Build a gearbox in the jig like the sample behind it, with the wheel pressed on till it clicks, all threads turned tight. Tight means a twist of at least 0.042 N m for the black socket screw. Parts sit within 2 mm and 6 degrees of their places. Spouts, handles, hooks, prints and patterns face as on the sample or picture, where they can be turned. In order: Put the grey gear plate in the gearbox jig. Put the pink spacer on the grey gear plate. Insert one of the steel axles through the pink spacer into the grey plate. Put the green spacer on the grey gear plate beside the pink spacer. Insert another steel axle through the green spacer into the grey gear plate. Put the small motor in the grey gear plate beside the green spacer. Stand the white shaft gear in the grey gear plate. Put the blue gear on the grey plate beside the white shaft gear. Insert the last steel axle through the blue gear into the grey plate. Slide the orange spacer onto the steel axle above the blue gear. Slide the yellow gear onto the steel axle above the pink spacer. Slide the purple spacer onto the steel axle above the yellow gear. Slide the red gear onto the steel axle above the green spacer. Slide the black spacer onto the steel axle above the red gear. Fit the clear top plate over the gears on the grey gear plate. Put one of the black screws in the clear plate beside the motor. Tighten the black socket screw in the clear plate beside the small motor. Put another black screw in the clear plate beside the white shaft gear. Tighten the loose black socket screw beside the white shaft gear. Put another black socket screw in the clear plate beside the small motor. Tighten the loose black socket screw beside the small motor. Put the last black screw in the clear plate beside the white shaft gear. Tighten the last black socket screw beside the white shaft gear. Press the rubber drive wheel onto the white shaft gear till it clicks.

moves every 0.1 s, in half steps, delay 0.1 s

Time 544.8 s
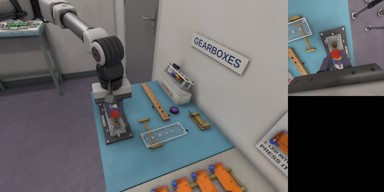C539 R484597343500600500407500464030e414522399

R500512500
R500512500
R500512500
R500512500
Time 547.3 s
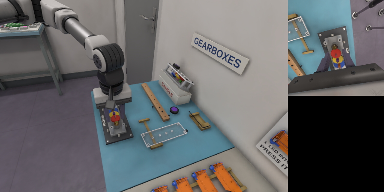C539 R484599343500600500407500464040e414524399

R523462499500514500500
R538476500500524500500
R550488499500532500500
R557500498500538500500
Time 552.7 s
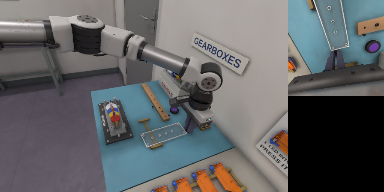C539 R552609340500600500463500593009e465534362

R465462503500480500500
R449468505500470500500e458484554
R442478504500464500500
R436484504500462500500
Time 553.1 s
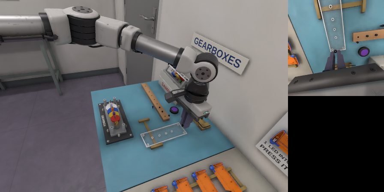C539 R544602341500600500449500586009e458530372

R436486504500462500500
R436490504499460501500
R436490504499460501500
R436490504500460500500
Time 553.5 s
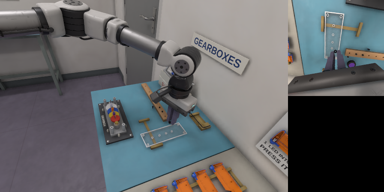C539 R532600342500600500427500569009e449527381

R436490504500462500500
R436490504499462501500
R436490504499462501500
R436490504499460501500
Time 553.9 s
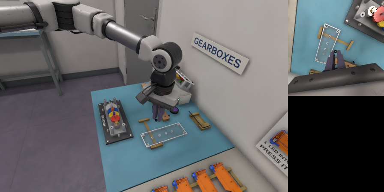C539 R518598342501600500411500546009e439525388

R436490504500460500500
R436490504500462500500
R436490504500462503500
R438490505500462503500
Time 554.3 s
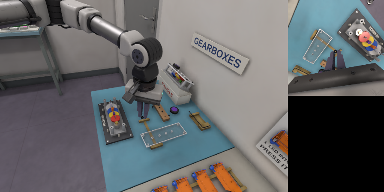C539 R505596343501600500402501521009e429523393

R438490505499460501500
R436490504500462500500
R438492502500462500500
R446494502500466500500
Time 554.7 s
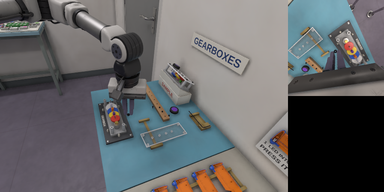C539 R492594344500600500400500494009e419520397

R456500503499472501500
R468504503499480501500
R479510502500488500500
R489508500500494500500
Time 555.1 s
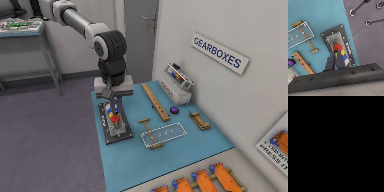C539 R484594344500600500403500475009e413520399

hold
hold
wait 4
R501504501
R501508501
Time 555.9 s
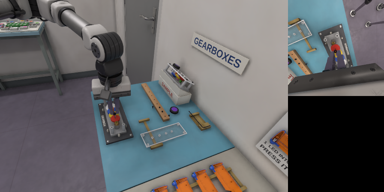C539 R483595344500600500404500474009e412520399

R500512500
R500512500
R500512500
R500512500
